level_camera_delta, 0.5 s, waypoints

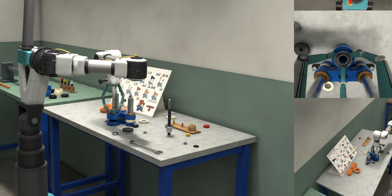R -175 567 2354, 1 100 0, -12 0 99, 45, tips 0 -29 199, 25 15 199, -25 15 199. Base. Camera 644, 0 21 98, 100 -1 0

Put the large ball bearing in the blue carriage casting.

R501493499500500500505t500497500i502502500m498502500 B500500500
